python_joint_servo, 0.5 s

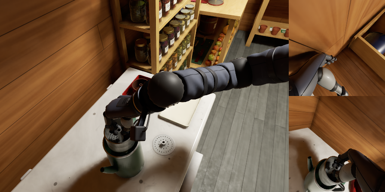R joints 42 19 -55 107 14 -86 53, 547 -17 215, 10 7 -99, 99 13 11, 5, tips 15 36 124, 24 56 125, 6 55 125, -10 43 56, -22 42 51. L joints -23 21 28 132 70 -13 47, 455 344 410, 76 -63 12, -59 -76 -26, 96, tips 15 12 123, 21 -106 124, 4 -106 125, -13 -107 122, -28 -104 102. Torso joints 864. Camera 335 173 649, 36 -58 -74, -88 -47 -6
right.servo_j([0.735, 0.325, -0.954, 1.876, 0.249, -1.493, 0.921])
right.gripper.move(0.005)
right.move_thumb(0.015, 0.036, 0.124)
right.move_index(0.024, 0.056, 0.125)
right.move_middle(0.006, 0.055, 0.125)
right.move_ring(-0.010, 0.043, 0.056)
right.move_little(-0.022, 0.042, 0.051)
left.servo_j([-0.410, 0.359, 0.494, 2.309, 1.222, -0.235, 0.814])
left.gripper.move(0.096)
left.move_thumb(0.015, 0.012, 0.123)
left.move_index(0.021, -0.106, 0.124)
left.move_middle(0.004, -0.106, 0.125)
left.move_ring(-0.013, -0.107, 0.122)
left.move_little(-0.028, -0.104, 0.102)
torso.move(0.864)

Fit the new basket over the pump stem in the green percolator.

right.servo_j([0.707, 0.338, -0.985, 1.844, 0.221, -1.429, 0.942])
right.gripper.move(0.000)
right.move_thumb(0.017, 0.048, 0.120)
right.move_index(0.022, 0.046, 0.121)
right.move_middle(0.006, 0.051, 0.123)
right.move_ring(-0.010, 0.042, 0.056)
left.servo_j([-0.412, 0.360, 0.493, 2.309, 1.224, -0.233, 0.812])
